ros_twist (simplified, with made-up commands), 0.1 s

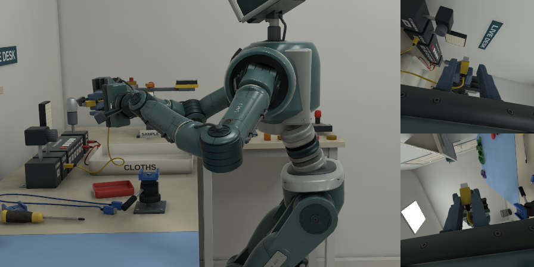R 520 160 261, -8 99 -7, -4 -7 -100, 16. L 499 214 263, 85 -53 -7, 7 -1 100, 36. Base. Camera -88 1674 466, 19 -96 -18, -98 -19 -2

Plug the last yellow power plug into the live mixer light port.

right_twist: {linear: {x: 0.050, y: -0.106, z: -0.080}, angular: {x: -0.63, y: -0.40, z: -0.18}}
right_gripper: {position: 0.000}
left_twist: {linear: {x: -0.047, y: 0.057, z: -0.074}, angular: {x: -0.24, y: 0.67, z: 0.62}}
left_gripper: {position: 0.036}
cmd_vel: {linear: {x: 0.000, y: 0.000}, angular: {z: 0.00}}
